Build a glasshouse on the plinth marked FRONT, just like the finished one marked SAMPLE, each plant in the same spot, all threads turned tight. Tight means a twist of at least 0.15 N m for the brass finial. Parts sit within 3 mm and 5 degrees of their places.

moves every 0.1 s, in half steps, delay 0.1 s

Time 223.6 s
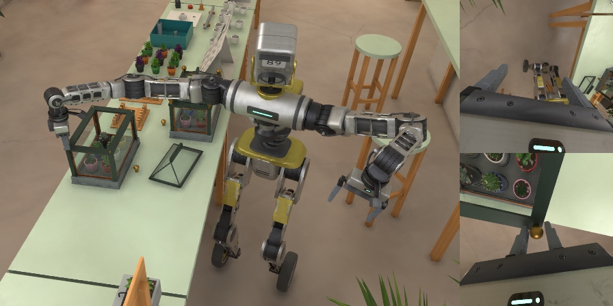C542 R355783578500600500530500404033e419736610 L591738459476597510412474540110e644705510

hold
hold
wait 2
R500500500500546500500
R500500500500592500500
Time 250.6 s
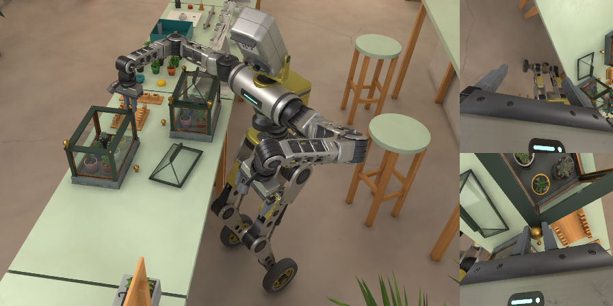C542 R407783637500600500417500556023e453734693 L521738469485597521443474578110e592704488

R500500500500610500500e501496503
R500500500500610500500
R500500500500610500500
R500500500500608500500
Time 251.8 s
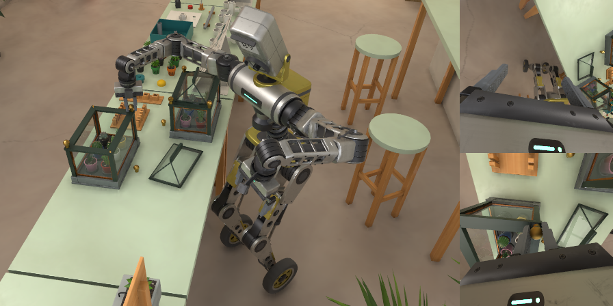C542 R407783637500600500600500506023e453734693 L521738469485597521443474578110e592704488

R500500500500522500510
hold
hold
hold
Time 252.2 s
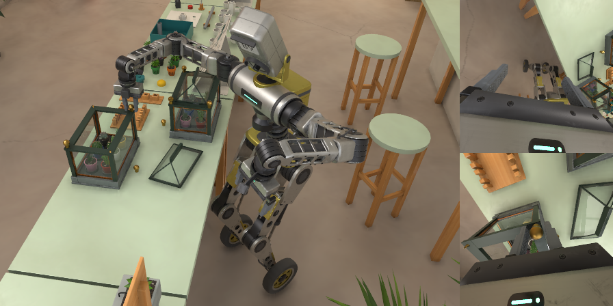C542 R407783637500600500597500478033e453733693 L521738469485597521443474578110e592704488

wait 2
R500500500500456500500
R500500500500412500500
R500500500500396500500
R500500500500394500500
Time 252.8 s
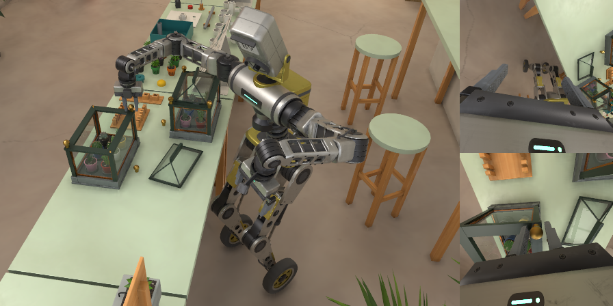C542 R407783638500600500599500510033e453734693 L521738469485597521443474578110e592704488

R500500500500394500500
R500500500500394500500
R500500500500394500500
R500500500500396500500
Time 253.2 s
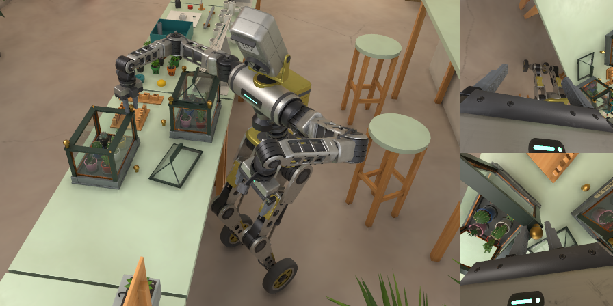C542 R407783638500600500562500579033e453734693 L521738469485597521443474578110e592704488

R500500500500396500500
R500500500500394500500
R500500500500394500500
R500500500500394500500
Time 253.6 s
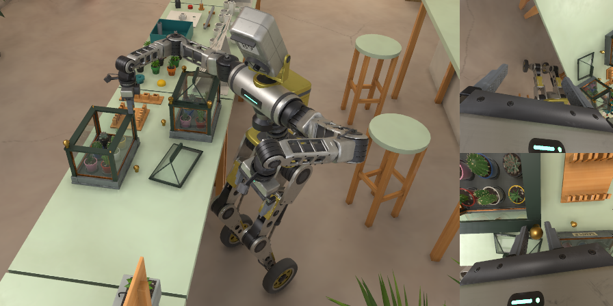C542 R407783638500600500487500599033e453734693 L521738469485597521443474578110e592704488

R500500500500394500500e499494502
R500500500500394500500
R500500500500396500500
R500500500500396500500
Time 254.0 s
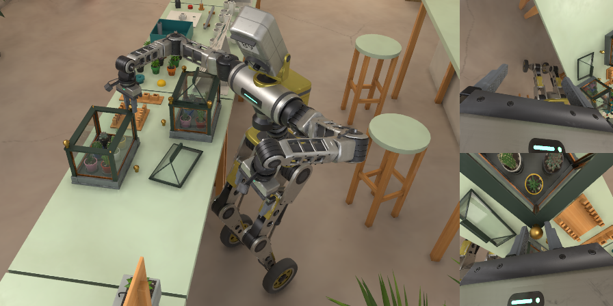C542 R407783637500600500420500560033e453734693 L521738469485597521443474578110e592704488

R500500500500394500500
R500500500500394500500
R500500500500394500500
R500500500500394500500
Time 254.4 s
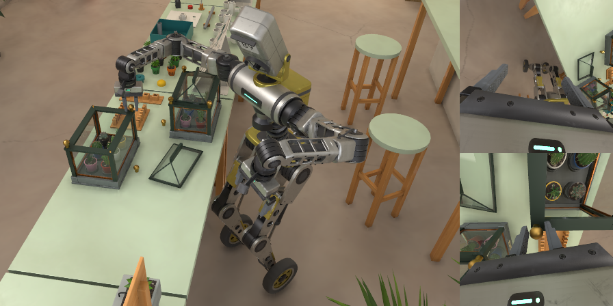C542 R407783637500600500401500484033e453734693 L521738469485597521443474578110e593704488

R500500500500396500500
R500500500500396500500
R500500500501394498500
R500500500501394498500
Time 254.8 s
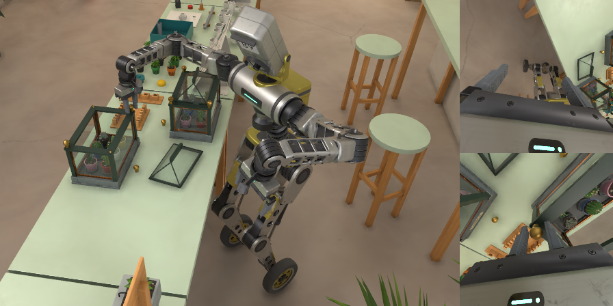C542 R407783637499600500442500419033e453734693 L521738469485597521443474578110e593704488

R500500500500394500500e500492500 Le499500502
R500500500500394500500
R500498500500396500500
R500500500500402500500
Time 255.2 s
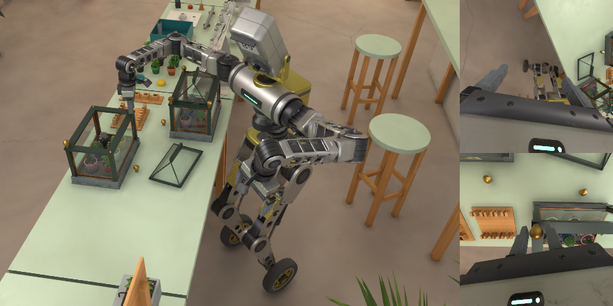C542 R407783637500600500518500402033e453733693 L521738469485597521443474578110e592704488

R500500500500438500500
hold
hold
R500500500500500500482
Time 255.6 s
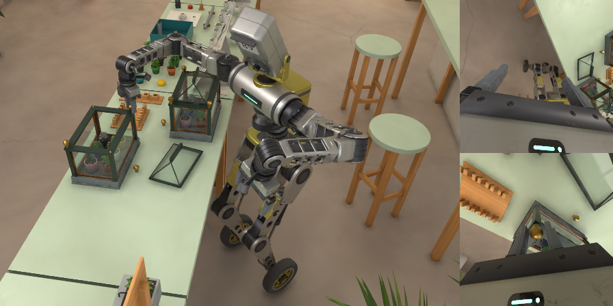C542 R407783637500600500561500421033e453734693 L521738469485597521443474578110e592704488

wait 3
R500500500500500500491
hold
hold
R500500500500546500500
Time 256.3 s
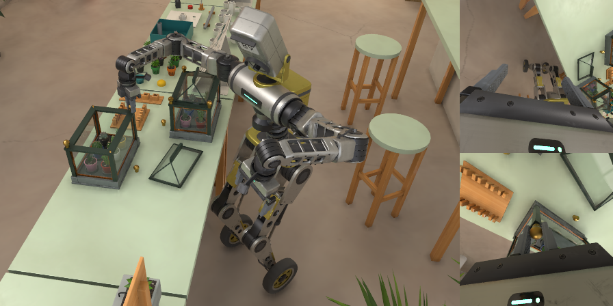C542 R407783637500600500561500421023e453734693 L521738469485597521443474578110e592704488

R500500500500590500500
R500500500500604500500
R500500500500604500500
R500500500500606500500
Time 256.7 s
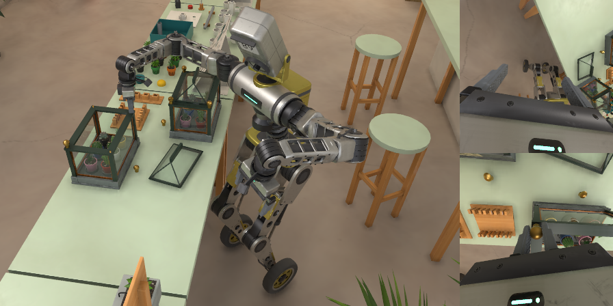C542 R407783637500600500503500400023e453734693 L521738469485597521443474578110e592704488

R500500500500606500500
R500500500500606500500
R500500500500604500500
R500500500500604500500
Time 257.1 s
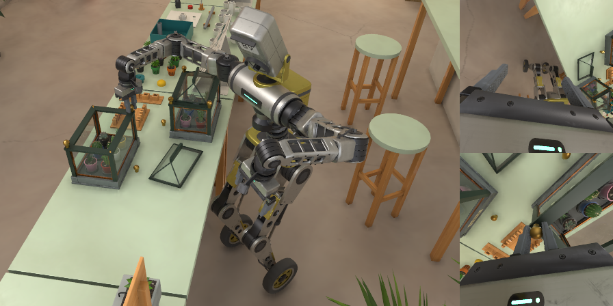C542 R407783637500600500430500428023e453734693 L521738469485597521443474578110e592704488

R500500500500606500500
R500500500500606500500e500492500 Le502500501
R500500500500606500500
R500500500500606500500
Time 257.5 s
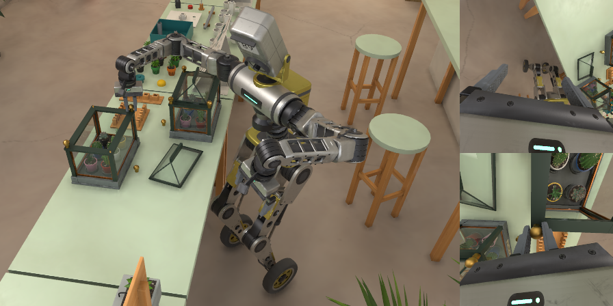C542 R407783637500600500400500499023e453734693 L521738469485597521443474578110e592704488

R500500500500606500500
R500500500500606500500
R500500500500606500500
R500500500500606500500
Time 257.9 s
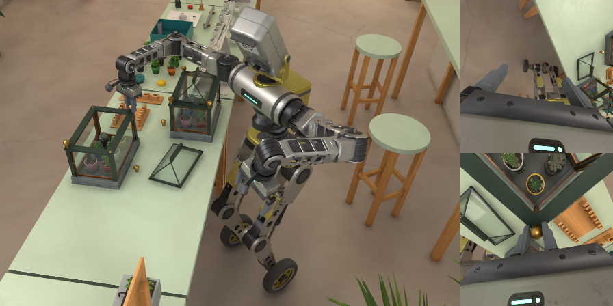C542 R407783637500600500430500572023e453734693 L521738469485597521443474578110e592704488

R500500500500604500500
R500500500500604500500
R500500500500606500500
R500500500500606500500
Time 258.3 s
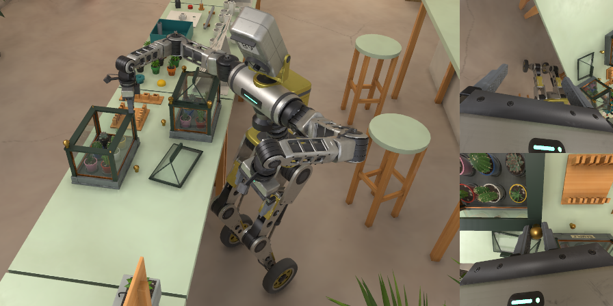C542 R407783637500600500502500600023e453734693 L521738469485597521443474578110e592704488

R500500500500606500500
R500500500500606500500
R500500500500606500500
R500500500500606500500e500492500 Le502500501
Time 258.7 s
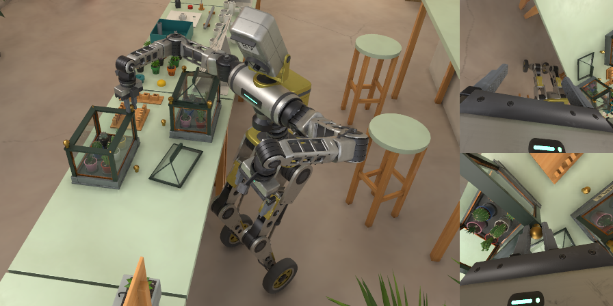C542 R407783638500600500573500568023e453734693 L521738469485597521443474578110e592704488

R500500500500604500500
R500500500500604500500
R500500500500598500500
R500500500500562500500
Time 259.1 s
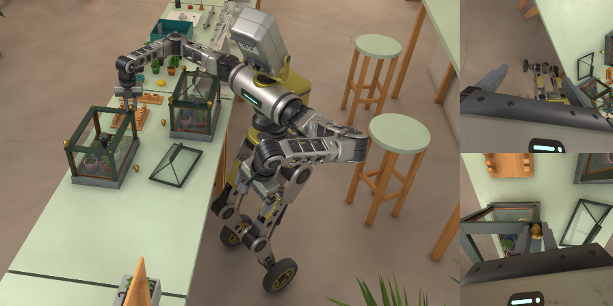C542 R407783637500600500600500496023e453733693 L521738469485597521443474578110e592704488

R500500500500522500510
hold
hold
hold
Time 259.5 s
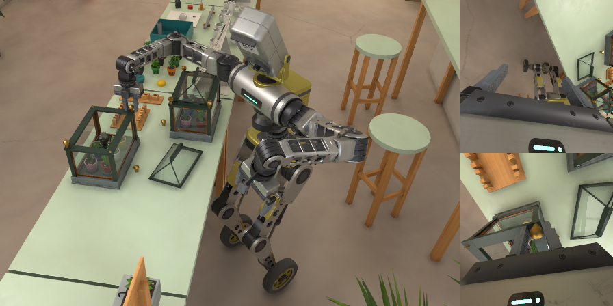C542 R407783637500600500598500478033e453734693 L521738469485597521443474578110e592704488

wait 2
R500500500500456500500
R500500500500412500500
R500500500500396500500
R500500500500394500500
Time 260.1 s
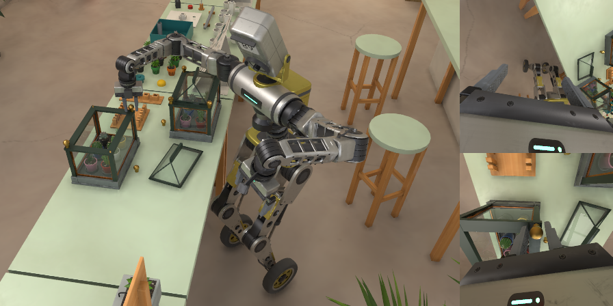C542 R407783637500600500598500520033e453734693 L521738469485597521443474578110e592704488

R500500500500394500500
R500500500500396500500
R500500500500396500500
R500500500500394500500
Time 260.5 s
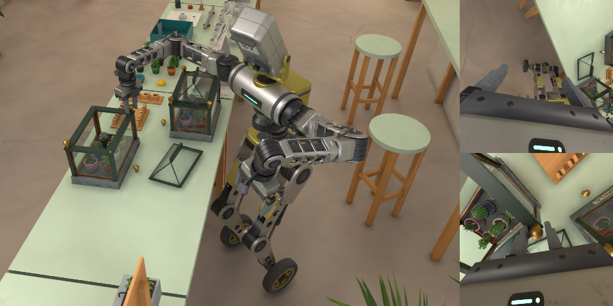C542 R407783637500600500554500584033e453734693 L521738469485597521443474578110e592704488

R500500500500394500500
R500500500500394500500
R500500500500394500500e500492500 Le502500501
R500500500500394500500 Le499506497
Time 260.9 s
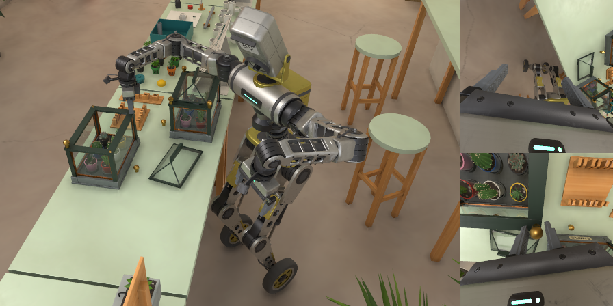C542 R407783637500600500477500597033e453734693 L521738469485597521443474578110e592704488

R500498500500396500500
R500500500500396500500
R500500500500394500500
R500500500500394500500
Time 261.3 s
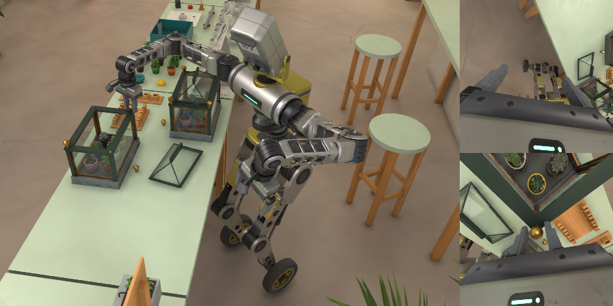C542 R407783637500600500414500552033e453734693 L521738470485597521443474578110e592704488

R500500500500394500500
R500500500500394500500
R500500500500396500500
R500500500500396500500
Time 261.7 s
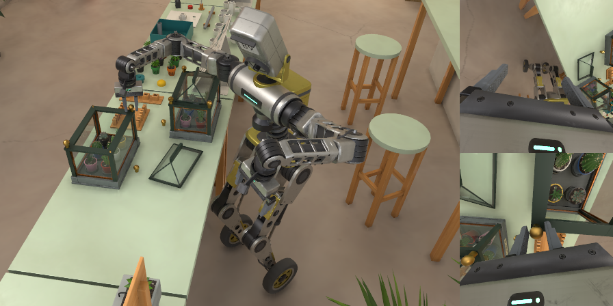C542 R407783637500600500403500475033e453734693 L521738469485597521443474578110e592704488

R500500500500394500500
R500500500500394500500
R500500500500394500500
R500500500501394498500
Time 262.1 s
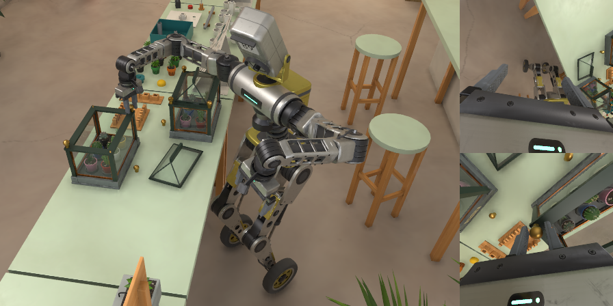C542 R407783637499600500451500413033e453734693 L521738469485597521443474578110e592704488

R502500501501396498500e500494500
R500500500500396500500
R500500500500394500500
R500500500500402500500
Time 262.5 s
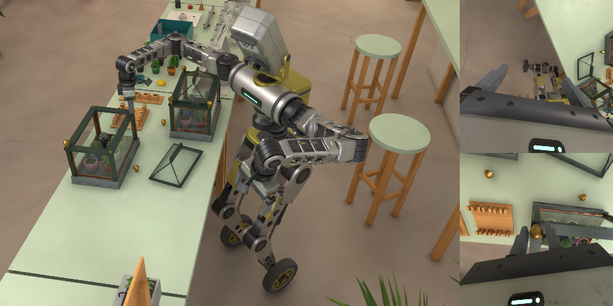C542 R407783637500600500528500404033e453733693 L521738470485597521443474578110e593704488

R500500500500438500500
hold
hold
R500500500500500500482
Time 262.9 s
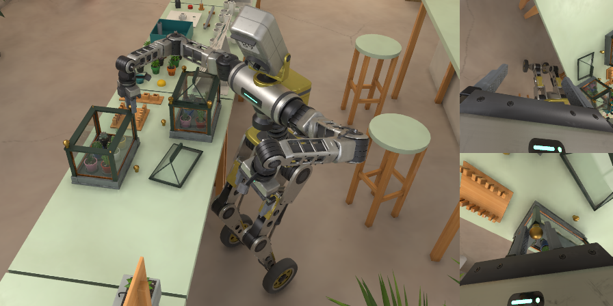C542 R407783637500600500561500421033e453734693 L521738469485597521443474578110e593704488

hold
hold
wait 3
R500500500500546500500
R500500500500590500500
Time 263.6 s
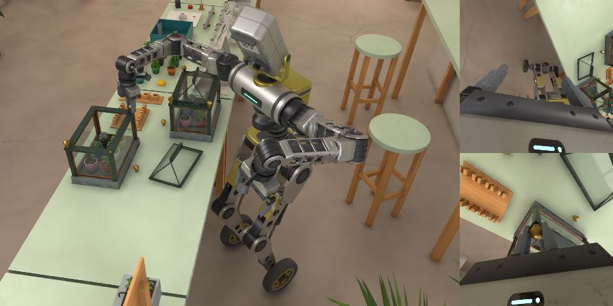C542 R407783638500600500561500421023e453734693 L521738469485597521443474578110e593704488

R500500500500604500500
R500500500500604500500
R500500500500606500500
R500500500500606500500
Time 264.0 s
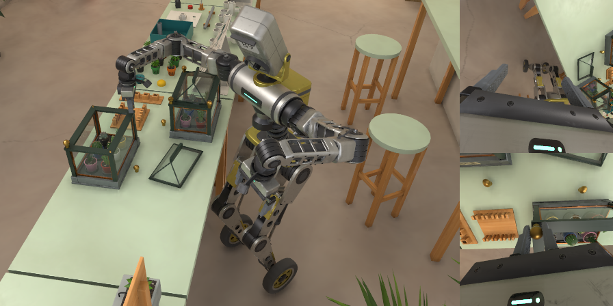C542 R407783637500600500493500400023e453734693 L521738469485597521443474578110e593704488

R500500500500606500500
R500500500500604500500
R500500500500604500500e500494500 Le499500502
R500500500500606500500
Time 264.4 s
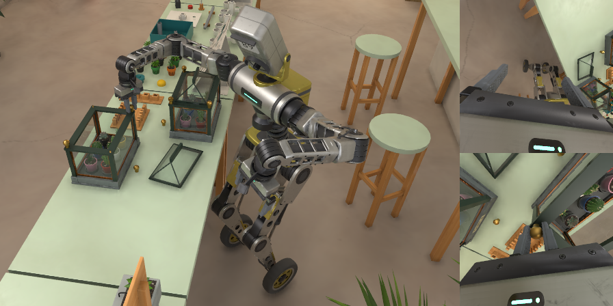C542 R407783637500600500424500435023e453734693 L521738469485597521443474578110e593704488

R500500500500606500500
R500500500500606500500
R500500500500606500500
R500500500500606500500
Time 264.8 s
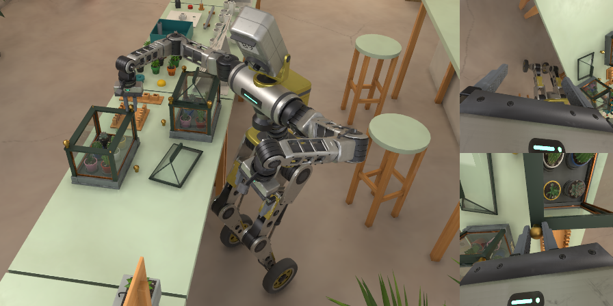C542 R407783637500600500400500510023e453734693 L521738469485597521443474578110e592704488

R500500500500606500500
R500500500500606500500
R500500500500604500500
R500500500500604500500
